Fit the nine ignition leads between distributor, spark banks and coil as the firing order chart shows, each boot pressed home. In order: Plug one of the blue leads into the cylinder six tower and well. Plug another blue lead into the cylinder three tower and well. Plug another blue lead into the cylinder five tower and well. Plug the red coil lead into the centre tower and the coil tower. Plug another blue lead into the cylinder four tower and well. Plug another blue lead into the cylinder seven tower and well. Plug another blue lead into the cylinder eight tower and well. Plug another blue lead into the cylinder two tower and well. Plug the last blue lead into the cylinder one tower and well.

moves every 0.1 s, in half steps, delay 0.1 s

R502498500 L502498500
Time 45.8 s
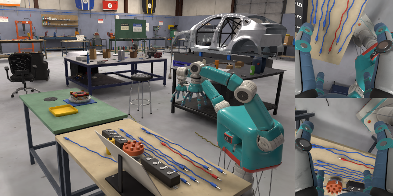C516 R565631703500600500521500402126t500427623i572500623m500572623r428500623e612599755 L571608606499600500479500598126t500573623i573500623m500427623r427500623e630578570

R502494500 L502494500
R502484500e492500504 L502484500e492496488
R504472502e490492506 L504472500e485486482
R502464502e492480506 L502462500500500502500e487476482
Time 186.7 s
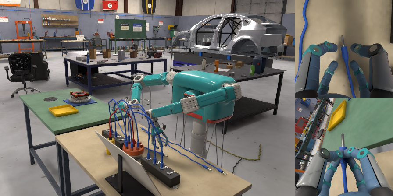C516 R435663744415528544522596480006t500496620i505500619m500515622r484500622e488615786 L527685620536585461488462408032t500523622i521500622m500478622r478500622e565611607

Rm496476484r526496483 L504532492500482500500t500502502i504500502m500497502r496500502
Rm496476484r526496483 L504528494500490500500t500502501
Rm496476484r526496483 L504526496500496500500i506500502
Rm496476484r526496483 L504522498
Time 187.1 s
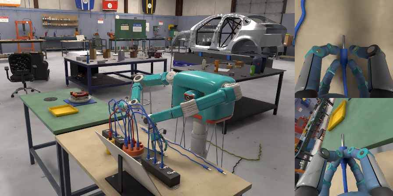C516 R435663744415528544522596480006t500496620i505500619m500515622r484500622e488615786 L527692619540585465498463407030t500522623i521500622m500479622r479500622e566616609

Rm496476484r526496483 Lr499500500
Rm496476484r526496483
Rm496476484r526496483 Lm500497501r497500501
Rm496476484r526496483 Lm500496501r496500501
Rm496476484r526496483 Lt500495500i495500500m500502501r502500501
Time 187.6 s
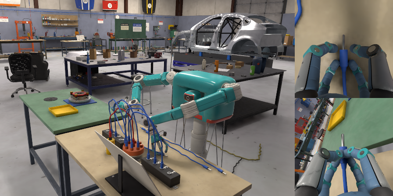C516 R435663744415528544522596480006t500496620i505500619m500515622r484500622e488615786 L528694619540585465499462407032t500524623i524500623m500479622r479500622e566617610

Rm496476484r526496483
Rm496476484r526496483 Lt500495500i495500500m500503501
Rm496476484r526496483 Lt500495500i495500500m500498501r498500501
Rm496476484r526496483 Lt500495500i495500500
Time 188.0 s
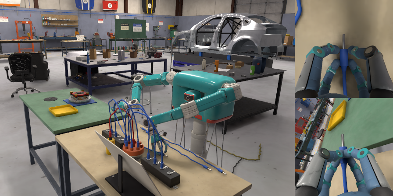C516 R435663744415528544522596480006t500496620i505500619m500515622r484500622e488615786 L527694619540585465499462407024t500519623i519500623m500481623r481500622e566618610

Rm496476484r526496483 Lt500495500i495500500
Rm496476484r526496483 Lt500495500i495500500
Rm496476484r526496483 Lt500495500i495500500
Rm496476484r526496483 Lt500495500i495500500
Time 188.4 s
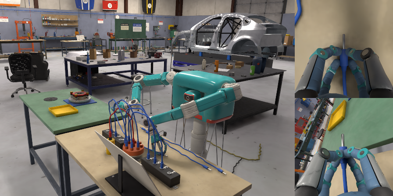C516 R435663744415528544522596480006t500496620i505500619m500515622r484500622e488615786 L528694619540585465499462407019t500513623i514500623m500481622r481500622e566618610

Rm496476484r526496483 Lt500499499i498500499m500499500r499500500
Rm496476484r526496483 L502502500t500493495i488500493m500511496r510500496
Rm496476484r526496483 Lt500495496i491500494m500508497r508500497
Rm496476484r526496483 L502498502t500494498i490500495m500508498
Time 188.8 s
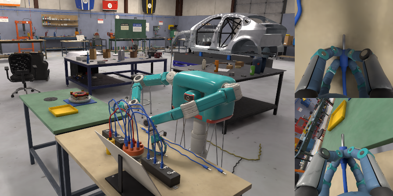C516 R435663744415528544522596480006t500496620i505500619m500515622r484500622e488615786 L528695619540585465499462407016t500511622i513500623m500482622r482500622e566618610

Rm495476484r526496483 L500488504t500494498i488500495m500508497r508500498
Rm495476484r526496483 L496474506t500493497i487500494m500510496r509500497e496478498
Rm495476484r526496483 L494460508500498500500m500512494r511500495
R502496502498502500500m495476484r526496483 L496452510500494502500t500494497i494500497m500513494r513500494
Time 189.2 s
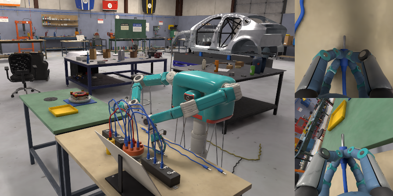C516 R435663744415528544522596481006t500496620i505500619m500515622r484500622e488615786 L527691619540585465499462407012t500508621i507500621m500483622r482500622e565616609

R508496502490506496500m495476484r526496483 L502442508502490504500t500494496i490500494
R514494500480510491500m495476484r526496483 L512436504506488506500t500493496i489500493m500514493r514500493
R520492501468514485500m495476484r526496483 L524440497508486510500t500493495i488500492m500515492r516500492
R522490503459518483500m495476484r526496483 L536448491510486512500t500492495i487500492m499516492r517500491
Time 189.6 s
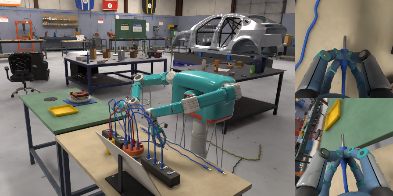C516 R437663744419537545525592469006t500495620i505500619m500515622r484500622e488614786 L528680621539587470507465407009t500506621i506500620m500483622r482500622e566608604

R524490503457520481500m495476484r526496483 L540452489512488512500i486500491m499517491r518500490
R524490501457520479500m495476484r526496483 L538452487512488514500t500491494i485500490m499517490r519500489e540462433
R524486499455518481500m495476484r526496483 L536448487510488516500t500490494i484500490m499518490r521500489
R520478497455516481500m495476484r526496483 L532442487511488518500i483500489m499519489r521500488
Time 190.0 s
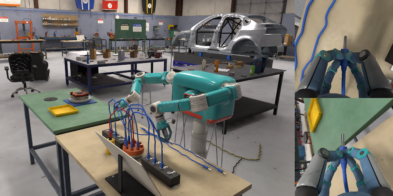C516 R442662745432561540530573439006t500495620i505500619m500515622r484500622e490609791 L536670618532593481519474405008t500506620i506500620m500484622r483500622e574600589

R518462487453514481500m495476484r526496483 L522430487513490522500t500489493i482500488m499520488r522500487
R511442476453510483500t500514490i478500483m495474482r527496481 L510418486513490528500t500488492i481500486m499521487r524500486
R507420462452504485500t500513491i480500485m495476484r526496483 L496404486511490536500i480500485m499522486r525500485
R503404452452500487500m495476484r526496483 L484396486511492540500t500487491i479500484m499523485r526500484
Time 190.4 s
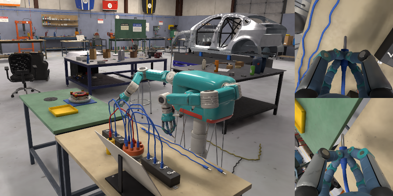C516 R445654740444580521530544416006t500496620i505500619m500515622r484500622e494599797 L539655615515598491530487405008t500506620i506500620m500484622r483500622e585591576

R496394444454496491500m495476484r526496483 L474390487511494542500t500486490i478500483m499524485r527500483e553446470
R492394440456494493500m495476484r526496483 L470394487509494544500m499524485
R492402434456496493500m495476484r526496483 L464400489509490546500m499524484r527500482
R492418430454498493500m495476484r526495483 L458414489509486548500m499524485
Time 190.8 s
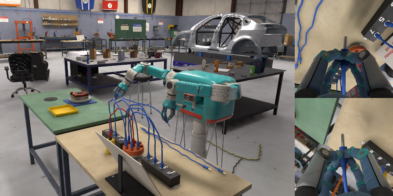C516 R444632727449585491534511407006t500496620i505500619m500515622r484500622e497587800 L532632613484599499536505407007t500505620i506500620m500485621r483500622e597580569

R492450424456500493500m495476484r526495483 L454442493509480546500m499524485
R490488422460504493500m495476484r526495483 L450478498509474542500m499524485r527501482
R490530418464508493500m495476484r526495483 L446518502507466536500m499524485r527501482
R492566420468512495500m495476484r526495483 L446548506507464530500m498524485r527501482
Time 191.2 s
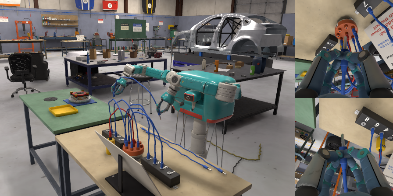C516 R441626707453580464531477408006t500496620i505500619m500515622r484500622e491595794 L519624611451587498549526417007t500505620i505500620m500485621r483500622e602581566

R494588428474514495500m495476484r526495483 L448568510507464526500t500485489i477500481m498525483r529501480
R494598434478516495500t500514490i478500483m495474482r527496481 L452578511507462522500t500483487i474500478m498528480r532501477
R496598436482516495500t500513491i480500485m495476484r526495483 L454584511507462520500t500480484i472500474m498531476r535501473
R496596440482514497500t500515488i477500481m495473480r529496479 L456582507507466518500t500479483i471500472m498532474r536501471
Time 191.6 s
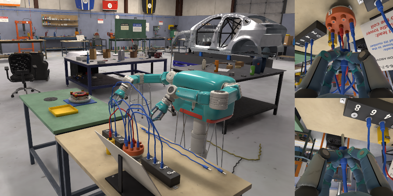C516 R440647692451576456519460410006t500496620i505500619m500515622r484500622e487613784 L508641613439578487564539434006t500505620i505500620m500486621r483500622e593594570

R491586452486512496500t500517486i474500477m496470477r532496476 L462572501506470514500t500480483m498532474r536501471e469562525
R485570464490510496500t500519484i471500473m496467473r535496472 L470562495506474512500m498532474r535501471e477552523
R483554474492508498500m496467474r534496472 L476550491504482508500m498532474r535501471e484540516
R486540484494506498500t500514490i478500482m495474482r528496480 L484538488502488504500t500485489i477500481m498525483r529501480
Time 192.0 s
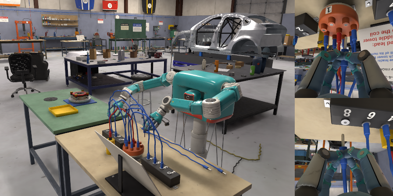C516 R437664683450573454511453413005t500496619i505500619m500515621r484500621e487627776 L500655612436573478572547449006t500505619i505500620m500486621r483500622e588605574

R492518494t500512492i480500485m495477485r525495484 L492518494t500487491i479500484m498523486r527502483
R498500500m495476485r526495483 Lm497523485r527502482
Rm495476485r526495483 Lm497523485r527502482
Rm495476485r526495483 Lm497523485r527502482
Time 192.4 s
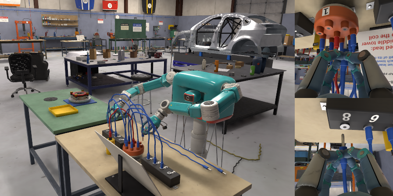C516 R436666682450573454510451413006t500496620i505500619m500515622r484500622e488629775 L499658611436573477572548451006t500505620i505500620m500485621r483500622e587607575

Rt500513491m495476484r526495483 L502498500m497523485r527502482
Rm495476484r526495483 Lm497523485r527502482
Rm495476484r526495483 Lm497523485r527502482
R500496500m495476484r526495483 Lm497523485r527502482
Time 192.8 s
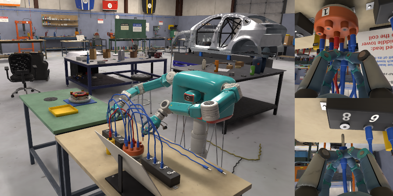C516 R436666682450573454510452413006t500496620i505500619m500515622r484500622e487629775 L499658611436573477572548451006t500505620i505500620m500485621r483500622e587607575

R500496500m495476484r526495483 Lm497523485r527502482
Rm495476484r526495483 Lm497523485r527502481
Rm495476484r526495483 Lm497523485r527502481
Rm495476484r526495483 Lm497523485r527503481
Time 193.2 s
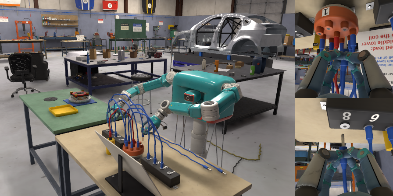C516 R435666682450573454510452413006t500496620i505500619m500515622r484500622e487629775 L499658611436573477572548451006t500505620i505500620m500485621r483500622e587607575

R500502498m495476484r526495483 L498502500502498502500m496523485r527503481
R498512494496500500500m495476484r526495483 L494512498506498504500m496523485r527503481
R496520492494500500500m495476484r526495483 L492518496508500506500m496523485r527503481
R496522492494500500500m495476484r526495483 L494518494506500506500m496523485r527503481
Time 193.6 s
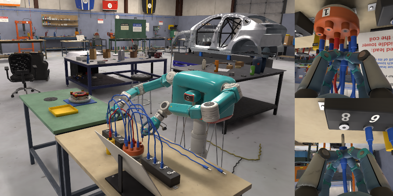C516 R435668681450572452510450414006t500496620i505500619m500515622r484500622e488630774 L498660611435573479572551453006t500505620i505500620m500485622r483500622e588609575

R498516494494500500500m495476484r526495483 L496514496504500504500m496523485r527503481
R500510496m495476484r526495483 L498508500m496523485r527503481
R500506500m495476484r526495483 L500506502m496523485r527503481
R500508500m495476484r526495483 L502508500m496523485r527503481
